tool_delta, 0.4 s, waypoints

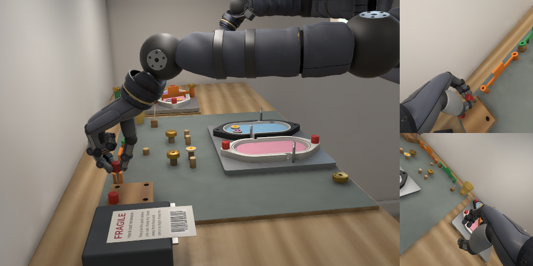R 40 214 1250, 0 100 0, -94 0 -35, 34, tips 15 22 124, 24 71 126, 6 71 125, -10 40 66, -22 39 60. L -161 277 632, 0 100 0, 99 0 -17, 8, tips 15 -35 124, 24 -58 125, 6 -57 126, -9 -41 58, -21 -40 52. Base. Camera 360, -1 33 94, 100 3 0

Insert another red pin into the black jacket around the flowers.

R500500501500500500501t500500500i500500500m500500500r500500500l500500499 L556531480500500510492t500485495i499507497m499509496r499499498l500498499 B500500500
